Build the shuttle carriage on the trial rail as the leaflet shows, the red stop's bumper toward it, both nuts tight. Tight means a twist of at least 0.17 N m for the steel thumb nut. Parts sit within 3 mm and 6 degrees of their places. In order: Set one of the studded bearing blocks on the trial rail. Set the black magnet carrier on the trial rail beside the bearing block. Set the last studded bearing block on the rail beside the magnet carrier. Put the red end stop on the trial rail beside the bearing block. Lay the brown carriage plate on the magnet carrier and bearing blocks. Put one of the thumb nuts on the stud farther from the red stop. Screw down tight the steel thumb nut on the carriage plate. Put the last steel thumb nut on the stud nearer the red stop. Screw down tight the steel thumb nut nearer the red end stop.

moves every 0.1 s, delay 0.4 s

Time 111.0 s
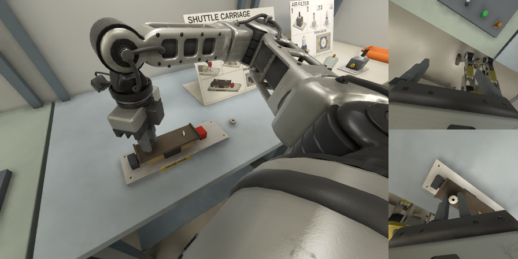C545 R477574311500600500522500598021e539528346 L404553216500600500572500569110e402527151 E456545

R500500499500557500500
R500500500500556500500e502494500
R500500500500556500500
R499500500500557500500
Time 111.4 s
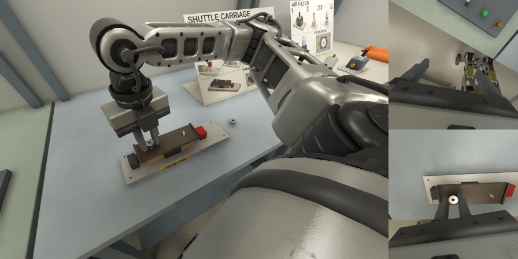C545 R477574311500600500583500556021e539527346 L404553216500600500572500569110e402527151 E456545

R499500499500557500500
R499500500500557500500e500493499
R499500500500557501500
R500500500500557501500
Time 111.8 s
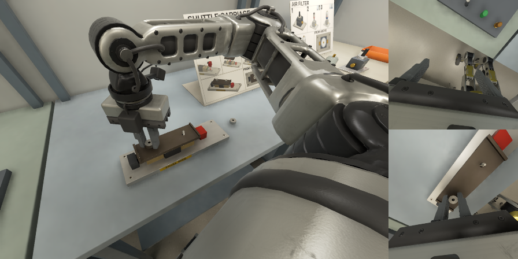C545 R477574311500600500597500475021e539524346 L404552216500600500572500569110e402527151 E456545

R499500500500556500500
R499500500500557500500
R499500500500557500500
R500500501500557500500e501494499
